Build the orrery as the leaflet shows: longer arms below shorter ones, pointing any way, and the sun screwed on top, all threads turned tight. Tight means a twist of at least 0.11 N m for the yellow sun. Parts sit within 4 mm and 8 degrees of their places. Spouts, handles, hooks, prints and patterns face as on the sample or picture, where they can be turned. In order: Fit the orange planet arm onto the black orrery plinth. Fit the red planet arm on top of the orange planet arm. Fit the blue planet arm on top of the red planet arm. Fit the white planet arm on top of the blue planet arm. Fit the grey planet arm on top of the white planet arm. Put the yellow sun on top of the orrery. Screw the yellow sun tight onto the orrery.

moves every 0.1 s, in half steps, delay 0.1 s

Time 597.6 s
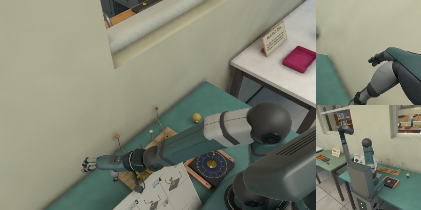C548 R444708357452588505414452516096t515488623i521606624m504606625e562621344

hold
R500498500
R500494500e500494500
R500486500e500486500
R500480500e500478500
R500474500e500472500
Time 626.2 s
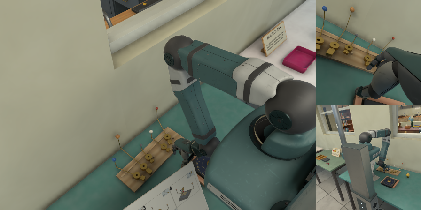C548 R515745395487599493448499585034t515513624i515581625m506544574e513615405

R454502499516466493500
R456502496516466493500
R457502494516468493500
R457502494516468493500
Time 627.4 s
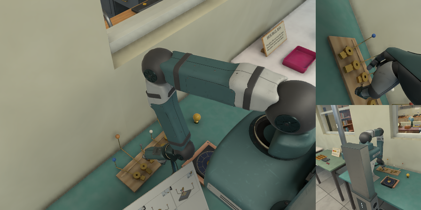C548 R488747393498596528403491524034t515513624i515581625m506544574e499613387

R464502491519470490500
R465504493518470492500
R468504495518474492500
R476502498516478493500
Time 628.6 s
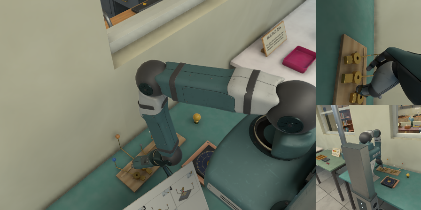C548 R477753392495588547401500490027t515519625i515576625m506544574e495616380

R500524500t500504500i500495500
R500516500t500504500i500495500
Rt500504500i500495500
Rt500504500i500495500
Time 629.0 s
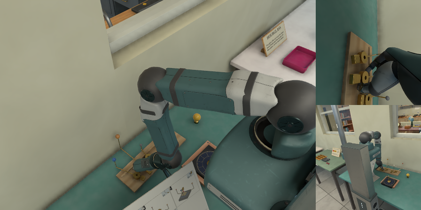C548 R477758392495588547401500490019t515523625i516571625m506544574e496622379

Rt500505500i500495500
Rt500505500i500497500
Rt500505499i500495499m500500499
Rt501509497i501490497m500500497
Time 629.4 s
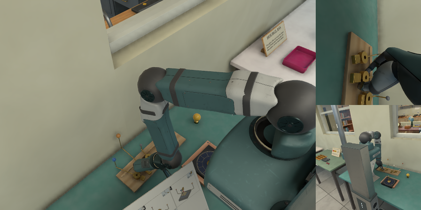C548 R477758392495588547401500490015t515526625i515568626m506544574e496622379

Rt501514496i502485496
Ri502486496m500500497
R500496500t500511497i501488497m500500497
R502480501t500509498i501491498m500500497
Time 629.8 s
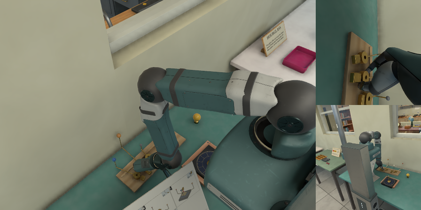C548 R477758392495588547401500490014t516527624i516566625m506544571e496622379

R506458501500502500500m500500497
R525436510500506500500m500500497
R546424517500510500500m500500497
R568428523500514500500t500511498i501489497m500500497
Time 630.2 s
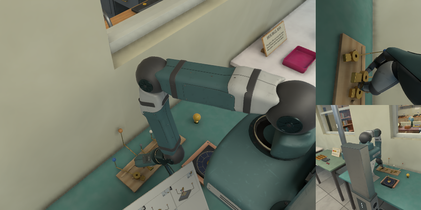C548 R480747393496588547400500492014t515527624i516567626m506544567e495614381

R585438524500518500500t500513497i501487496m500500497
R596448521500520500500t501515496i502485495m500501498
R600456518500522500500t501517495i502483495m500501498
R603464513500524500500t502519494i503482494
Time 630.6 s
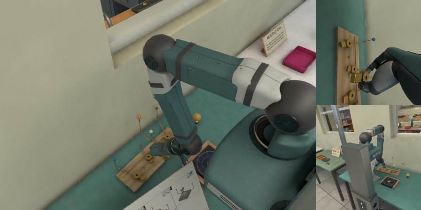C548 R499735397503588547400500506014t515527624i515566625m506545563e500604390

R606470508501524498500i503481494
R609474503501526498500
R609478498501528498500
R609484496500530500500
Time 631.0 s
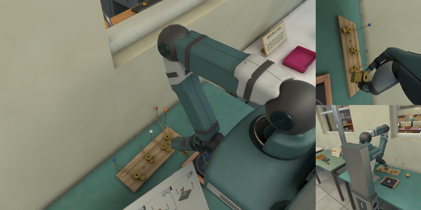C548 R522728397511589545403500525013t516527624i516566625m506545562e510604402

R609490491500534500500
R604498488500534500500
R593506487503534499500
R569514489503526499500
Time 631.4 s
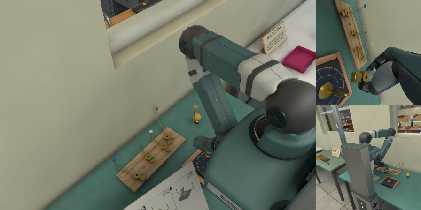C548 R542726395521589541411500545013t516527624i516566625m506545562e526613415

R542520494501516498500
R520514498499508497500
R507504500500504500500
hold
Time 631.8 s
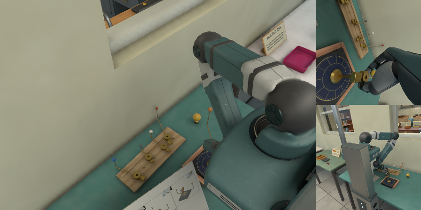C548 R552730393527588539418500557014t516527624i516566625m506545562e538621419

hold
R500504500507492495500
R499510497514486492500
R499516497513488494500
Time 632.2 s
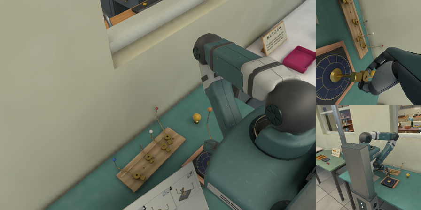C548 R552730393527586543416500554013t516527624i516566625m506545562e538623419

R499518497507492495500
R500520500504496498500
R500526500503498499500
R500538500503498499500
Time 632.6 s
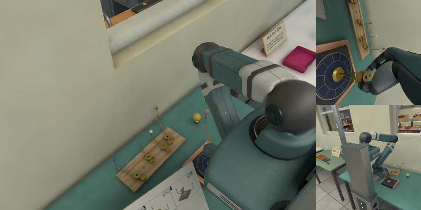C548 R552735393527583549413499549013t516527624i516566625m506545562e537629417

R499548497504496498500
R501554498
R500556500
R500548500
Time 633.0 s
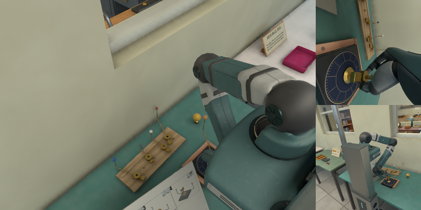C548 R552745393527582551412499548013t516527624i516566625m506545562e538638414

R500536500
R500518500
R498506499t500519495
hold
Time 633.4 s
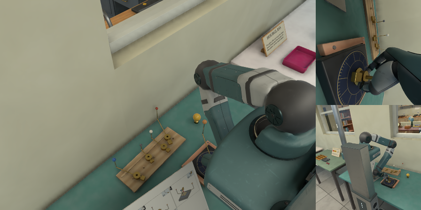C548 R552752393527582551412499548013t516527624i516566625m506545562e539643412

R500500500
Rt501514496i502485496
Rt500505499i500495499
R500498500t500499500i500501500
R500496500t500497500i500503500
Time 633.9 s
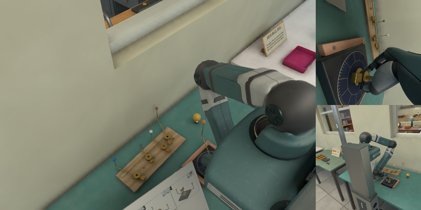C548 R552752393527582551412499548014t515527624i516567625m506545562e539643412

R500492500t500495500i500504500
R500478500t500486500i500513500m500499505
R498462496497500501500t500489500i500511500m500499506
R486452488487502506500i500507500m500500507
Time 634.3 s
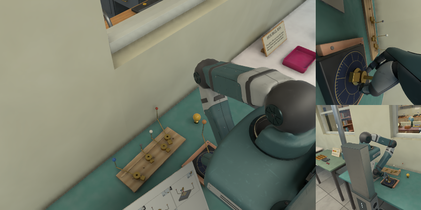C548 R552749393527582551412499548024t515520625i515573626m506544564e539642413

R472450484477506512500m500500506
R457462498471508514500m500500505
R442476520470510513500
R430490545471514511500m500500502
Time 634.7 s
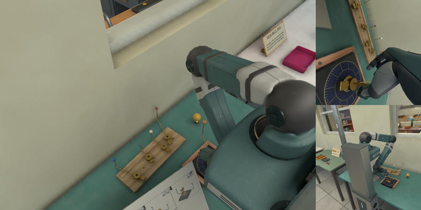C548 R546740391522590537414500551034t515513624i515580626m506544572e531628414

R423498562473516507500
R421502572475516507500
R424504576481516505500
R427508578484514504500
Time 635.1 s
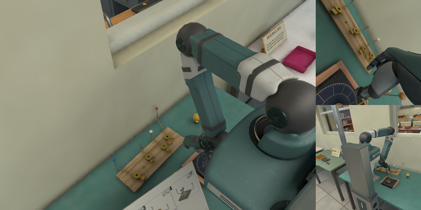C548 R531740402519597516420506560035t515513624i515580626m506544574e523607413

R431514580485514503500
R435518576486514501500
R442522568487512502500
R460524549493508500500
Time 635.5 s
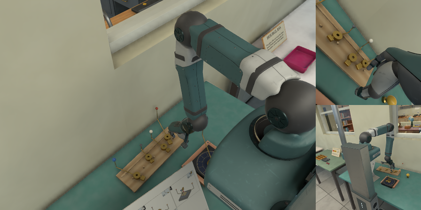C548 R516743419518598503427512567035t515513624i515580626m506544574e522600412

R477524528497504501500
R490514513499502502500
hold
hold
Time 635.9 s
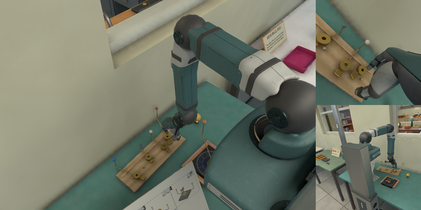C548 R510747426518598498429514569035t515513624i515580626m506544574e522603412

hold
R501512498
R501524498
R498526499
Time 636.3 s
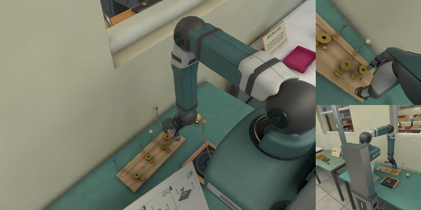C548 R510749426517598498429514570035t515513624i515580626m506544574e522604412

R500522500
R500518500
R500514500
hold
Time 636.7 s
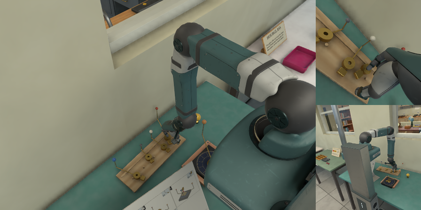C548 R510753426517598498429514570035t515513624i515580626m506544574e522609412

R500502500
R503500495
R504500489
R506500485
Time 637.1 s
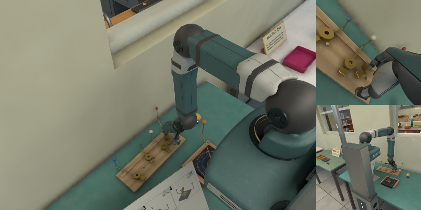C548 R510754425517599498429514570035t515513624i515581626m506544574e522610412

R506500485500498500500
R506500485
R506500485i500499500
R506500485i500498500
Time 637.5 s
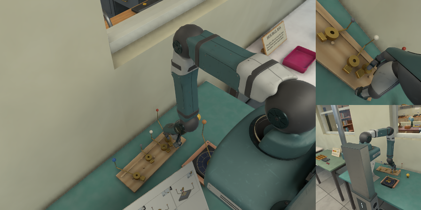C548 R511754422517599499429513569035t515513624i515581626m506544574e521610412

R505500487500498500500
R503502490i500498499
R502500497
R500494500498500499500
